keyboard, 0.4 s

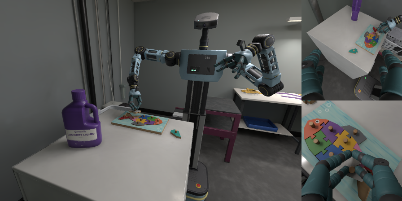R -96 377 925, 15 80 -58, -92 -10 -38, 0, tips 19 -7 130, 19 7 130, -19 13 131, -19 -12 131. L 384 82 729, -76 64 -12, -23 -10 97, 112, tips 19 66 131, 19 -66 131, -19 -66 131, -19 66 131. Base. Camera 464, 1 33 95, 100 -2 0

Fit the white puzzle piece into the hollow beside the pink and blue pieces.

R> d5 f17 q3
